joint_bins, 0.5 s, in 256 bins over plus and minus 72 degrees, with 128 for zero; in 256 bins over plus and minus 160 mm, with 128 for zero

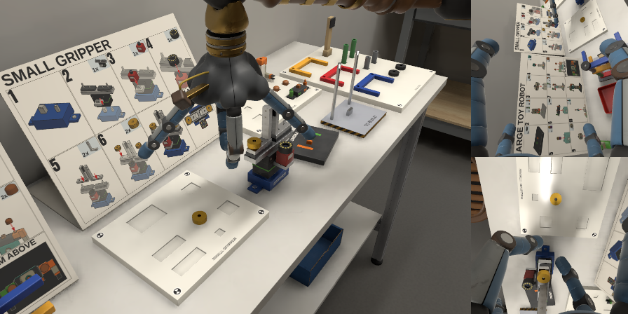R joints 26 75 -82 93 75 -98 102, 703 -39 981, -1 1 -100, 79 -62 -1, 35, tips 0 -28 179, 144 0 160, 1 27 179, -145 0 159. L joints 80 55 -49 98 102 -89 33, 659 500 1185, 51 -70 -50, -86 -48 -19, 195, tips 0 110 179, 110 0 179, 0 -110 179, -110 0 179. Torso joints 355. Camera 297 391 1387, 55 -60 -58, -75 -67 -1

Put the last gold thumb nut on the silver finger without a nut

113 125 122 114 124 137 101 47 128 128 128 129 128 127 128 128 128 127 128 127 128 128 128 128 128 128 128 255 128 128 128 128 128 128 128 128 128 128 128 128 128
